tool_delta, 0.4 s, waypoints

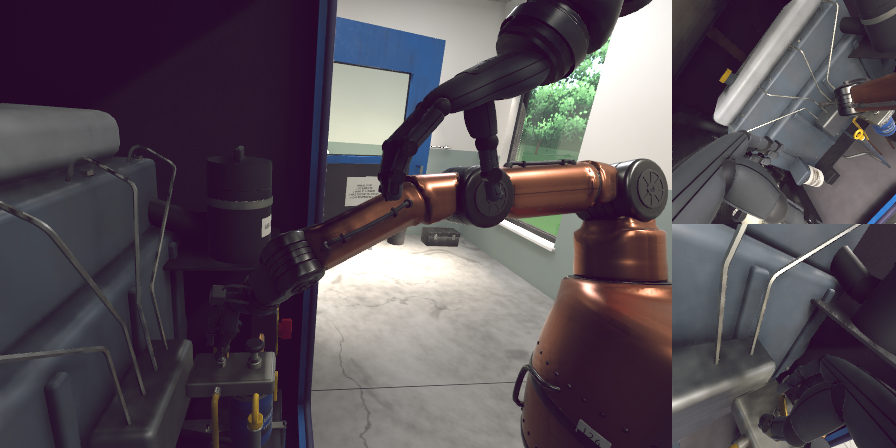R -168 368 487, -29 93 -22, -56 2 83, 17, tips 12 19 104, 13 60 106, 5 37 62, -9 34 56. L 98 53 306, 0 100 0, 99 0 14, 81, tips 13 10 103, 18 -89 104, 3 -89 105, -11 -90 102. Camera 1371, 2 29 96, 100 -8 0

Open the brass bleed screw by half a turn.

R490510492497502514501t500500500i500500500m500500500r500500499 L499500500500500500500
